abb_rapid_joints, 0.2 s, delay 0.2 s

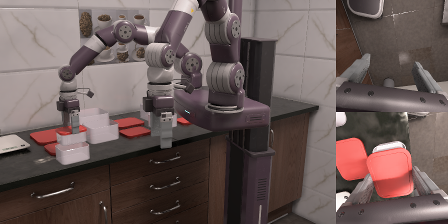R joints -2 48 19 64 0 49 -18, 564 -167 984, 0 0 -100, -34 94 0, 84. L joints 33 10 16 115 0 39 -33, 335 367 1094, 0 0 -100, 0 100 0, 94. Torso joints 801. Base. Camera 585 1277 1411, -28 -93 -25, -96 29 0
T_ROB_R: MoveAbsJ [-2.3,47.6,19.4,64.3,0.2,48.8,-17.7], vmax, fine, tool0;
T_ROB_R: g_MoveTo 83.9;
T_ROB_L: MoveAbsJ [33.0,10.1,16.2,114.8,0.1,38.9,-33.1], vmax, fine, tool0;
T_ROB_L: g_MoveTo 94.0;
Set_torso [801.0];
Set_base [0.0,0.0,0.0];

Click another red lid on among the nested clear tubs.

T_ROB_R: MoveAbsJ [-2.2,49.3,19.9,63.6,0.2,47.3,-17.8], vmax, fine, tool0;
T_ROB_R: g_MoveTo 73.9;
T_ROB_L: MoveAbsJ [33.0,10.1,16.2,114.8,0.1,38.9,-33.0], vmax, fine, tool0;
